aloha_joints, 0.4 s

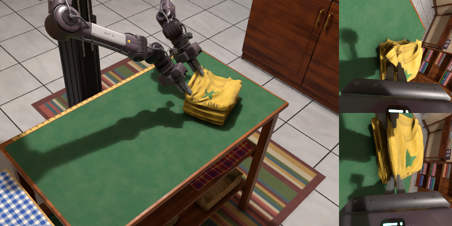R joints 47 41 -92 89 -4 -36 -2, 552 -114 95, 66 21 -72, 72 11 69, 5. L joints 23 19 -69 84 23 -57 -34, 531 21 94, 69 1 -73, 72 11 68, 7. Torso joints 895. Base. Camera 1089 -1192 1121, -36 63 -69, 84 54 6
[0.394, 0.331, -1.204, 1.460, 0.409, -0.988, -0.586, 0.06, 0.817, 0.712, -1.604, 1.554, -0.068, -0.632, -0.043, 0.05, 0.895, 0.000, 0.000, 0.000]

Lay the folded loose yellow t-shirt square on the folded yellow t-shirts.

[0.390, 0.336, -1.202, 1.465, 0.410, -0.981, -0.583, 0.29, 0.815, 0.716, -1.606, 1.557, -0.062, -0.631, -0.045, 0.29, 0.895, 0.000, 0.000, 0.000]
